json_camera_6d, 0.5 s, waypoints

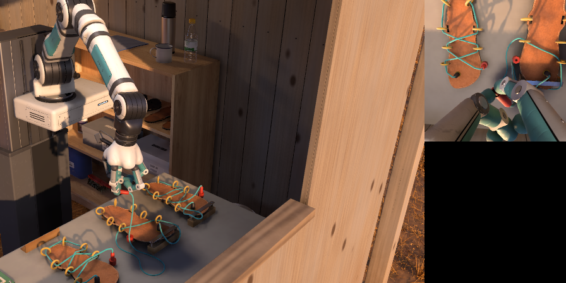R -261 132 1440, -20 89 42, 98 18 8, 37, tips 0 26 108, 10 -3 148, 16 22 108, -16 21 108, -8 -2 147. Base. Camera 975, 7 -90 -43
{"arm": {"position": [-0.261, 0.132, 1.440], "rotation": [0.003, -0.428, 0.904, 0.980, 0.181, 0.082], "gripper": 0.037, "thumb": [0.000, 0.026, 0.108], "index": [0.010, -0.003, 0.148], "middle": [0.016, 0.022, 0.108], "ring": [-0.016, 0.021, 0.108], "little": [-0.008, -0.002, 0.147]}, "base": [0.000, 0.000, 0.000]}

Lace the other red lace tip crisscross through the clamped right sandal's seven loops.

{"arm": {"position": [-0.289, 0.162, 1.479], "rotation": [0.474, -0.356, 0.805, 0.872, 0.313, -0.376], "gripper": 0.037, "thumb": [0.000, 0.025, 0.108], "index": [0.004, -0.002, 0.145], "middle": [0.016, 0.021, 0.108], "ring": [-0.016, 0.021, 0.108], "little": [-0.003, -0.001, 0.144]}, "base": [0.000, 0.000, 0.000]}
